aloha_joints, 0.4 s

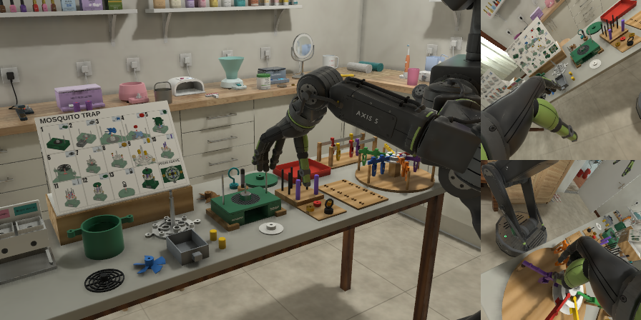R joints 101 103 -122 106 119 -74 -101, 241 -427 116, 1 -2 -100, -8 100 -2, 13, tips 15 27 124, 15 66 126, 6 44 73, -10 41 65, -22 40 59. L joints 94 117 -77 122 107 -69 -15, 287 452 312, 0 0 -100, -94 35 0, 96, tips 15 12 123, 21 -106 124, 4 -106 125, -13 -107 122, -28 -104 102. Torso joints 442. Base. Camera -143 1212 646, 55 -76 -33, -81 -58 -2
[1.644, 2.042, -1.343, 2.128, 1.865, -1.211, -0.260, 1.00, 0.015, 0.012, 0.123, 0.021, -0.106, 0.124, 0.004, -0.106, 0.125, -0.013, -0.107, 0.122, -0.028, -0.104, 0.102, 1.766, 1.803, -2.121, 1.853, 2.080, -1.295, -1.768, 0.13, 0.015, 0.027, 0.124, 0.015, 0.066, 0.126, 0.006, 0.044, 0.073, -0.010, 0.041, 0.065, -0.022, 0.040, 0.059, 0.442, 0.000, 0.000, 0.000]

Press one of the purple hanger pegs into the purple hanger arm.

[1.643, 2.038, -1.341, 2.129, 1.863, -1.213, -0.254, 1.00, 0.015, 0.012, 0.123, 0.021, -0.106, 0.124, 0.004, -0.106, 0.125, -0.013, -0.107, 0.122, -0.028, -0.104, 0.102, 1.751, 1.781, -2.159, 1.829, 2.098, -1.258, -1.802, 0.11, 0.015, 0.028, 0.124, 0.015, 0.066, 0.126, 0.006, 0.044, 0.073, -0.010, 0.041, 0.066, -0.021, 0.039, 0.060, 0.442, 0.000, 0.000, 0.000]
